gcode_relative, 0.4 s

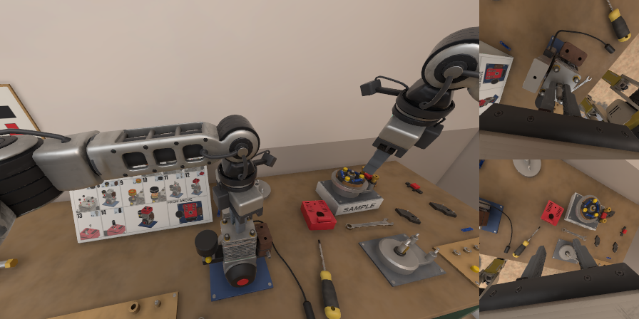R 410 -362 317, 28 -11 -95, 54 -80 25, 53. L 383 -50 199, 0 0 -100, -95 -31 0, 15. Base. Camera 128 -14 539, 82 -13 -55, -16 -99 0

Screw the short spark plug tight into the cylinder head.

T2 G91 G1 X0.8 Y-0.7 Z0.0 A0.0 B-0.1 C30.6 S29.9
